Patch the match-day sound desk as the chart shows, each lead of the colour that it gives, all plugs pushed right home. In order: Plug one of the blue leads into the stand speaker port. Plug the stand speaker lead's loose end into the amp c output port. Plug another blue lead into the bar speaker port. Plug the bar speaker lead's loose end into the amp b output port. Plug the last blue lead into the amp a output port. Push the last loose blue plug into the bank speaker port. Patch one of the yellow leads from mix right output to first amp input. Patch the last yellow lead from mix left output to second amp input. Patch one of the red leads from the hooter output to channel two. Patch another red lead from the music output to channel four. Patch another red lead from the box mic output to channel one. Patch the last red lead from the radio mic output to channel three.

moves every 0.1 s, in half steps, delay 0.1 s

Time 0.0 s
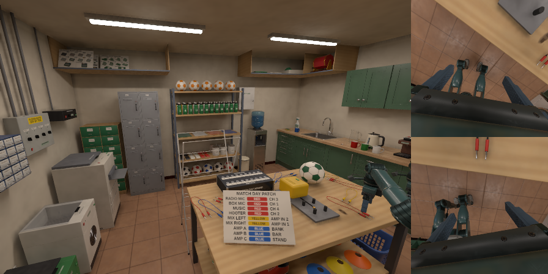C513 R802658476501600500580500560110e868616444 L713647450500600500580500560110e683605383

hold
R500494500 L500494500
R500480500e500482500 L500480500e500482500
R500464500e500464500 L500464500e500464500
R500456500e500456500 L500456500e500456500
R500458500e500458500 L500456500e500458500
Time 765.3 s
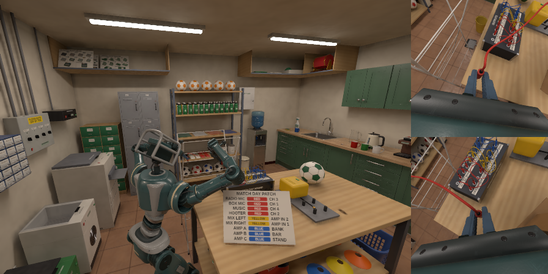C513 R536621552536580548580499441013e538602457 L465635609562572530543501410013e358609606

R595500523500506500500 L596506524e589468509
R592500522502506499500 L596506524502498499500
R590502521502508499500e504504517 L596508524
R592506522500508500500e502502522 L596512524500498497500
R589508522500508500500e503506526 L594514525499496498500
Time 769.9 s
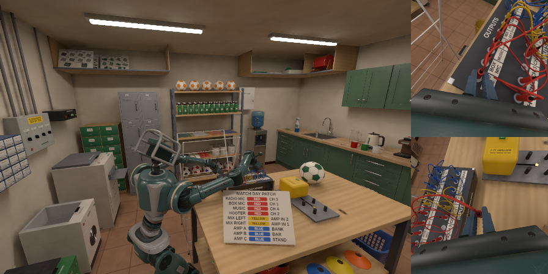C513 R604650568548580536561500421013e543617483 L541683626562569537552500414013e434632597

L504546505
L503548503
L503550503
hold
hold
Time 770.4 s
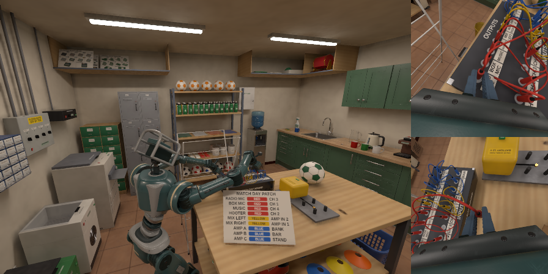C513 R604650568548580537561500421013e543617482 L541683626563568538551500414014e434632597

hold
L501536502496500508500
L498528501498500507500
L496518498
L496508498498500504500
hold
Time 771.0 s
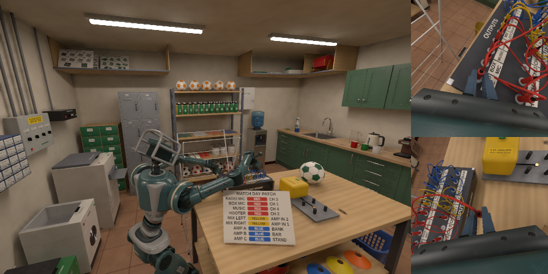C513 R605651568548580536561500421013e543617483 L541683626563568538551500414013e433631598

hold
L497512500
L497516500
L500520500
L500526500
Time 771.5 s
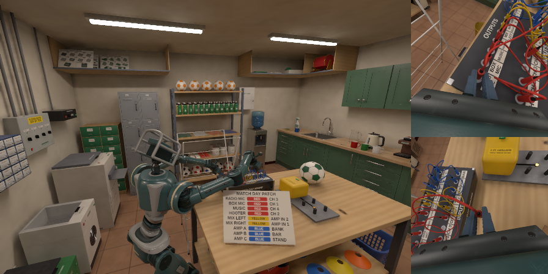C513 R605650568548580536561500421013e543617483 L541683626563568538551500414013e433631598

L501532502
L501538502498500504500
L500540503
L501538502
hold
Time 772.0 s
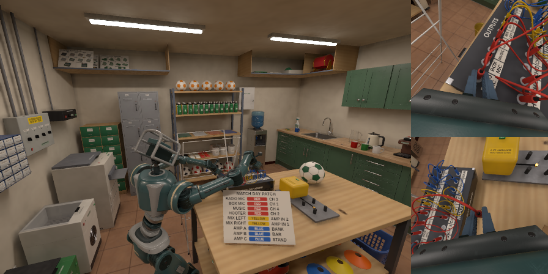C513 R604650568548580536561500421013e543617483 L541685626564567538551500414013e433633598

L501530502
hold
hold
L498516501
L496506498497500505514
L496504498
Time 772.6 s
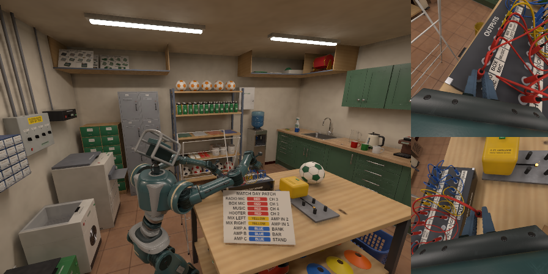C513 R605651568548580536561500421013e543617483 L541686626563567538551500414013e433633598

hold
hold
L499498498500500500500
L493492495
L485480492e484472508
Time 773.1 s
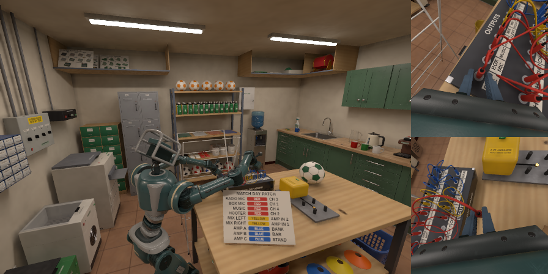C513 R605651568548580536561500421013e543617483 L540686626562569537551500414027e432632598

L472462485
L460448477
L453442474
R497498500 L447440474498498501503
R490492501 L438440479495496504500
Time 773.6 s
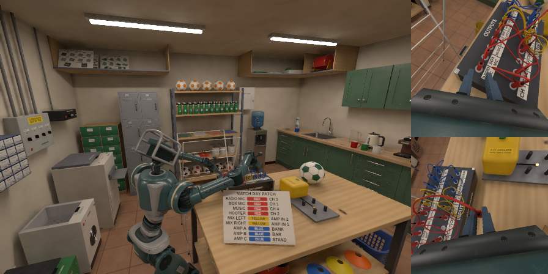C513 R605651568548580536561500421013e543617482 L530674621562569538552500414027e421618603

R478484502500498500500 L428440482492494506500
R458470506500494500500 L418436486492492509500
R441456510500492500500 L409436488492492509500
R431446511498490501500 L406440487491492511500
R424442512498490501500e488464489 L406448487491490511500e425460500
